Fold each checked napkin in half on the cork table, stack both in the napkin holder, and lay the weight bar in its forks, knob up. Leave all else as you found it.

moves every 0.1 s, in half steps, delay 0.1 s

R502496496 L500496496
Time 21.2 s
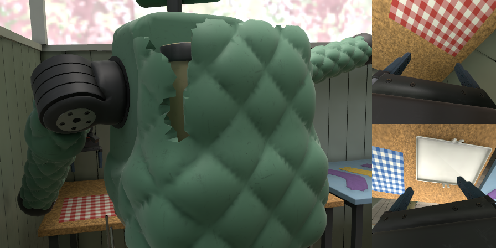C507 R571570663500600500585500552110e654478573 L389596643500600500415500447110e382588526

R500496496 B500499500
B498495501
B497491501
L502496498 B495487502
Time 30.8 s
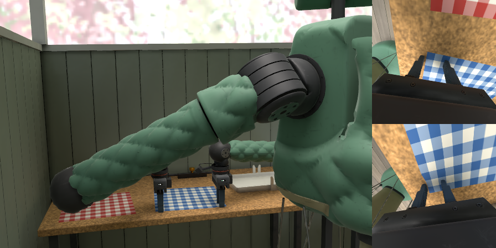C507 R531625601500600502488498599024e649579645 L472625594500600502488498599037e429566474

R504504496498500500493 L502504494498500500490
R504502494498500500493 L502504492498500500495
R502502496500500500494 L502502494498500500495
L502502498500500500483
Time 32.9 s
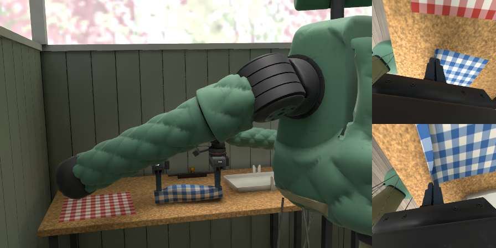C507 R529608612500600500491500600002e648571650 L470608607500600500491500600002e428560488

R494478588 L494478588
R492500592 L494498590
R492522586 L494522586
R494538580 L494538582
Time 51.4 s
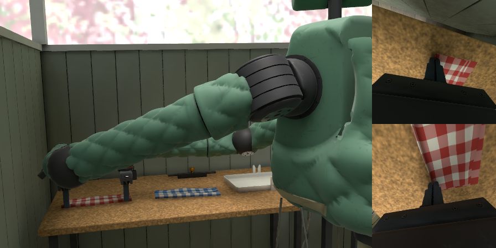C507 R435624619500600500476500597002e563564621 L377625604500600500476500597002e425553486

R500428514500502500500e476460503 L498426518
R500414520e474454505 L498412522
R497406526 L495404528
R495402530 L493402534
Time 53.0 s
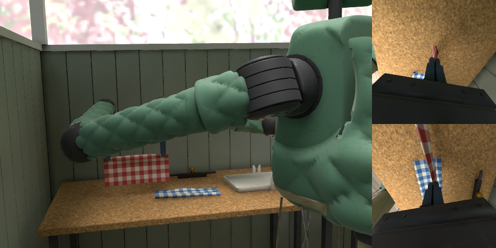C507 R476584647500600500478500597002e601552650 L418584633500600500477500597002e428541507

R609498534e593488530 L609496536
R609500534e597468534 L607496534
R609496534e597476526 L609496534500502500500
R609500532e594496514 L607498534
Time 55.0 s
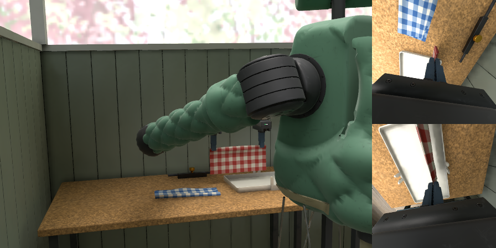C507 R591584683500600500480500598002e712532646 L533584672499600500480500598002e473549561

R597496530 L597496530
R585494526 L583496526
R562496517 L562496517
R542496509 L542496511
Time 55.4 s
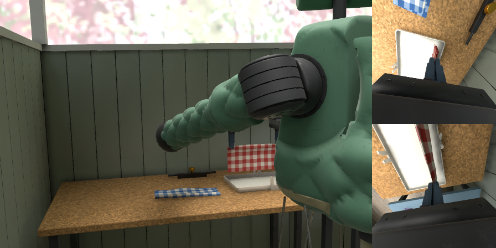C507 R612584690500600500480500598002e727525637 L554584678499600500480500598002e488549571

R520496502 L520496504
hold
L500496496500502498500
L500496496
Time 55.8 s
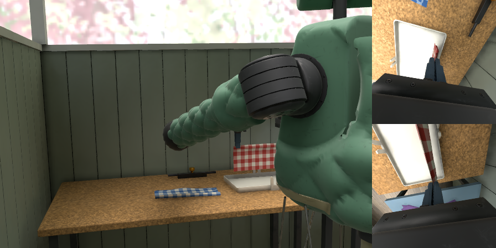C507 R618584692500600500480500598002e731522635 L559584680500600500480500598002e493548574

L500496498500500500500
hold
R500496498
R498496496 L498498494
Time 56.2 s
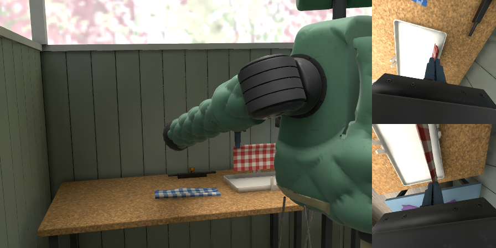C507 R618584692500600500480500598002e731522635 L560584680500600500480500598002e493548574

R496496494
L498496494
hold
hold
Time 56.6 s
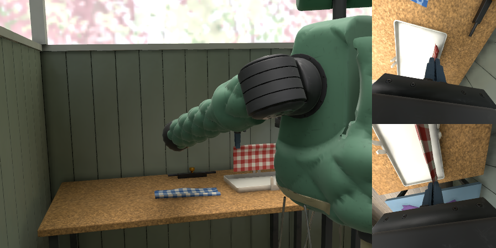C507 R618584691500600500480500598002e731522635 L559584680500600500480500598002e492549573

R500496498
hold
hold
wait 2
R496514500 L496516500
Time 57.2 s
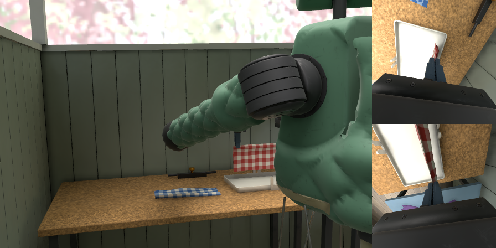C507 R618584692500600500480500598002e731522635 L559584680500600500480500598002e492549573

R494534502 L494534502
R494550498500502500500 L494552500500502500500
R496556490 L496556490
R503556470 L501558470e500530488
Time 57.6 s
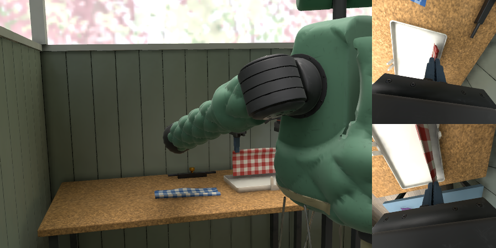C507 R617591692500600500481500598002e730525636 L558591681500600500481500598002e493551573

R507548452 L507550452
R509542444 L511544442
R509542444 L511542442
R511542446 L509542448
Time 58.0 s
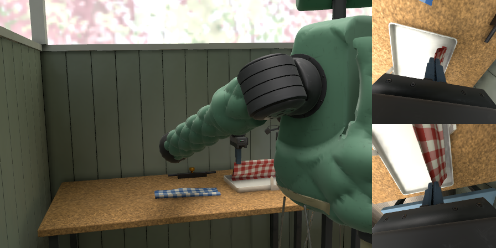C507 R618602684500600500481500598002e732526633 L559603673500600500481500598002e489559567

R511540452 L511542452
R509542452 L509542454
R507540456 L509540456
R507538458 L507538458
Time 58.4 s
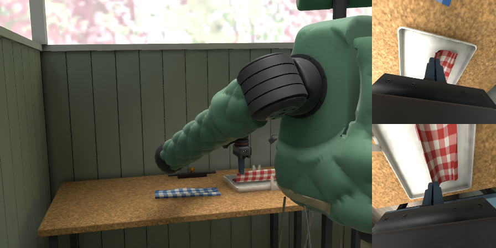C507 R620612674500600500481500598002e735526631 L561612662500600500481500598002e486567561

R507534462 L507536460
R507530466 L505530468
R505522474 L505522474
R502510486 L502512484
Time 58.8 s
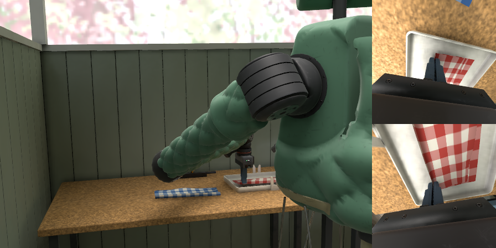C507 R621620666500600500481500598002e736527630 L563620655500600500481500598002e483573556

R502502494
hold
hold
hold
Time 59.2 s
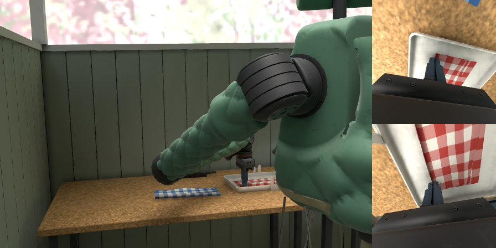C507 R622622664500600500481500598002e736527629 L563622653500600500481500598002e483574555

R498494498500500498540 L500496498500500500540
R498490498500500498540 L500492498500500500540
R500476496500500500540 L498476498500500500540
R500458496500500500534 L498456496502500500540
R498436496502500500500 L498434496502500500521
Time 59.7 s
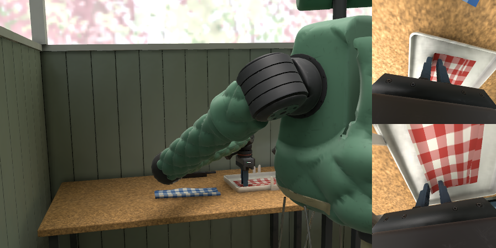C507 R622620664500600500481501598033e737526629 L563621653500600500481500598025e483573555

R490420494 L490420494
R464426485500502500500 L466426489500502500500
R437442475 L436442481
R413472468500502500500 L413472474500502500500
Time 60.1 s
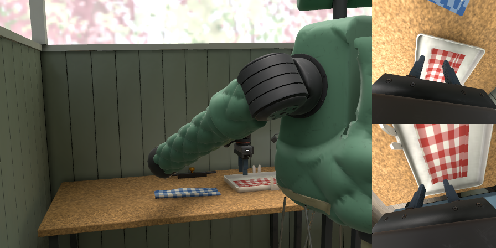C507 R619606663500600500482500598046e737523630 L560606652500600501482499598046e479568556

R401494464500502500500e421562548 L401494472500504500500e439488457
R399506462500504500500 L399506470e441490453
R401506464500504500500 L399506470498502500500
R401508460500504500500 L401506468498504500500
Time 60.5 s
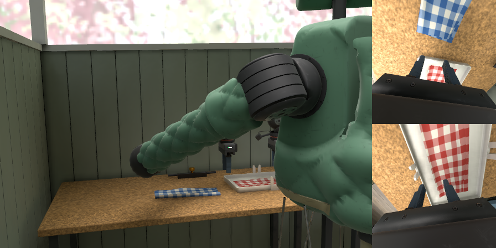C507 R599603657500600500484500599046e723535639 L540604647500600501484499599046e465565546

R401506462 L403506468500504500500
R399506462500502500500 L399506468
R399506464500504500500 L399506470500504500500
R399506464 L399506470
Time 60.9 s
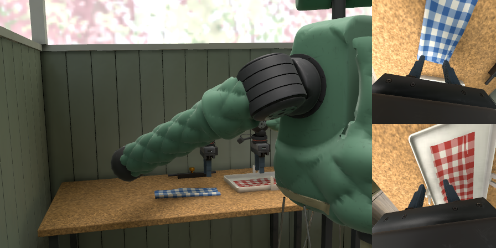C507 R580605650501600500486500599046e702548646 L521605642500600500486500599046e452564533

R401506462500504500500 L399506470500504500500
R401506462 L401506470
R399506462502502502500e388538514 L399506470500502500500
R403510464502504502500e392530510 L403510470500504500500
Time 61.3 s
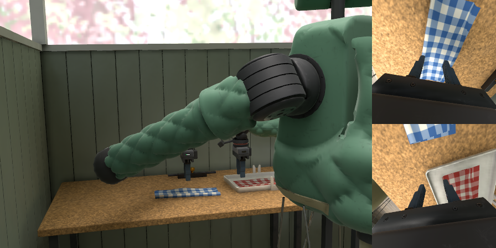C507 R555608642501600500489501599046e680559651 L496608635500600500489500599046e443562520

R409514466e396534502 L407514472
R417522468500502500500 L417522474
R433532473500502500500 L430534477500502500500
R452544481 L452544483
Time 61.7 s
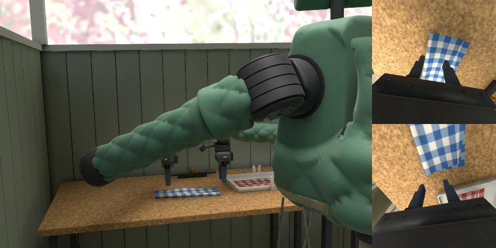C507 R535612635501600500491500600046e659566652 L476612630500600500490500600046e436560509

R470548487 L468548489
R486542492 L486542496e508512504
R496534496 L496532498
R500520496 L500516498
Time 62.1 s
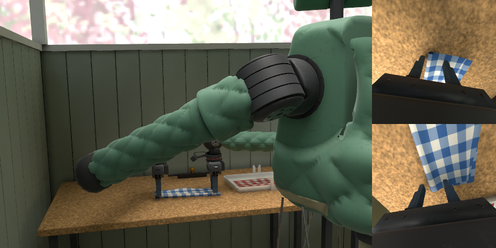C507 R527621633501600500492500600046e652571649 L468622628501600500491500600046e435563505

L502504498
hold
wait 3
R502496500 L502498498
hold
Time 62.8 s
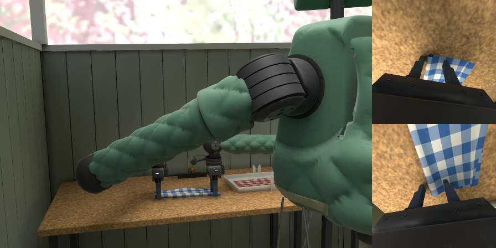C507 R527624632501600500491500600046e652572649 L468624628500600500491500600046e436563505

L502498500
R502498498
hold
hold
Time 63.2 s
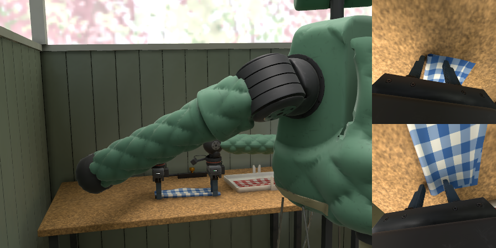C507 R528624632501600500491500600046e652572649 L468624628500600500491500600046e436563505

R500498498500502500460 L502496498500500500460
R500498498500502500460 L502496498500500500460
R500496498500500500460 L500498498502500500460
R500496498500500500473 L500498498502500500475
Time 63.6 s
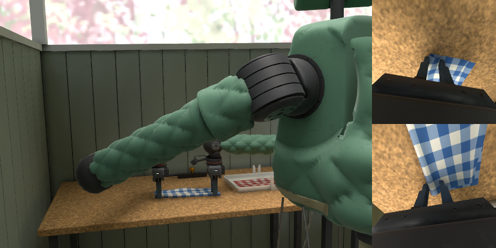C507 R527624632501600500492500600016e652572649 L468624628500600500491500600014e436563505

hold
hold
hold
hold
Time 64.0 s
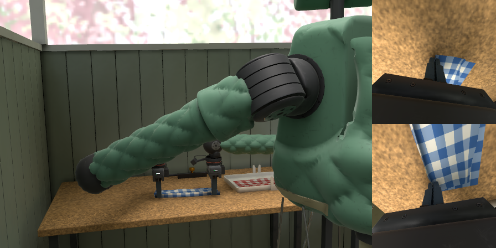C507 R527624632501600500492500600002e652572649 L468624628501600501491499600002e436564505

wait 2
R502476502 L500476502500502502500
R502452508 L502452508
R502426516 L502426516
R502414518 L502412520498500500500
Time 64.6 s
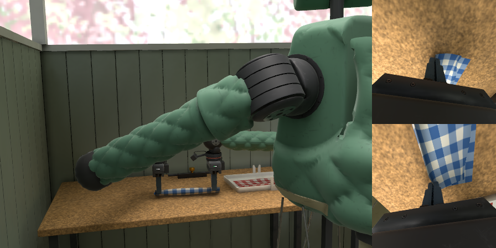C507 R528618634500600500492500600002e652571650 L468618629500600501492499600002e435562506

R501402526 L501400528498502500500
R501402532500500500500e489452524 L501400532
R507400542e497450524 L505402540
R517406548 L517406546
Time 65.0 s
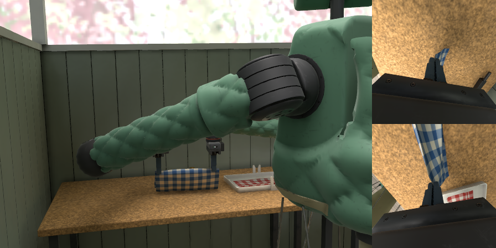C507 R528598640500600500492500600002e652562654 L468598636500600500493500600002e435554513

R545426555500498500500 L547424553500498500500
R575452558 L575450552500496500500e538480579
R593474554500498502500 L595474546500496502500
R599488552500496500500 L601486542
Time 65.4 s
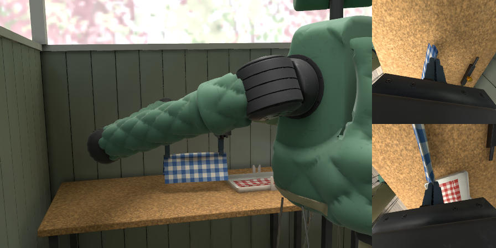C507 R537585651500600500491500600002e661553657 L477585646500600499492501600002e439547526

R599496550 L601498540500496500500
R597498548500496498500 L599498542
R597498548500496500500 L597498540502496498500
R601496548500496500500 L601496540502496500500
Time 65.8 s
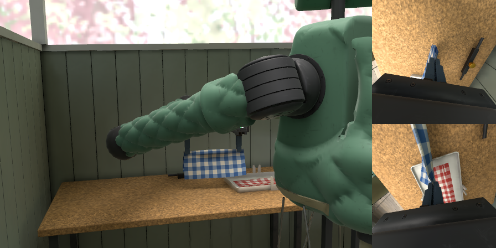C507 R561584663500600500488500599002e683547654 L502584656499600499489501599002e450548541

R601496546500496500500e586462478 L601496540502496500500
R601496548 L603496540500496500500
R599496548502496500500 L601498538500496500500
R601496548 L601498540500496500500e579494568
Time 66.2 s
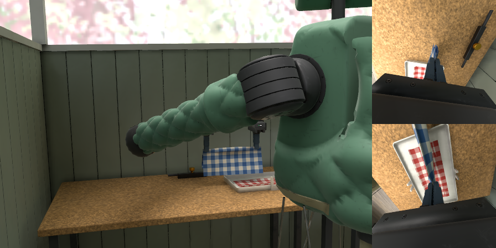C507 R580584673500600500486500599002e704539649 L521584664499600499486501599002e463549554

R599496548500496498500 L597496540502496500500e579490564
R599496550500496498500 L601496540
R591496544500496500500 L593498536502496500500
R581496538 L581498532
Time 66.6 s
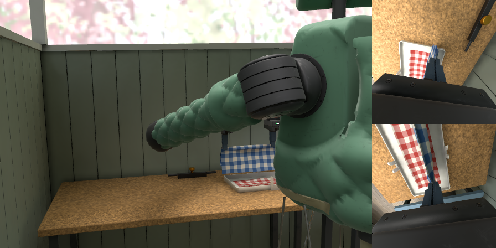C507 R602584684500600500483500598002e721530641 L543584673499600499484500599002e479547566

R559496527502498500500 L560496523
R540496519 L540496513500498498500
R520496508 L518496504
L506496500
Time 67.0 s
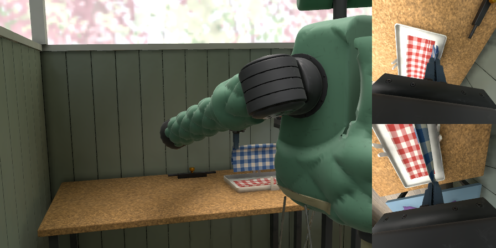C507 R617584691500600500481500598002e730524635 L558584679500600499481501598002e490547573

hold
hold
hold
L500496496
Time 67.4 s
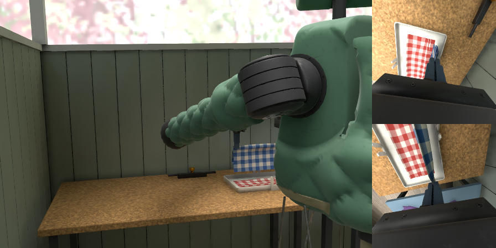C507 R617584691500600500481499598002e731524635 L558584680500600499481501598002e491547573

R500496496 L498496494
R498496494 L496496494
hold
hold
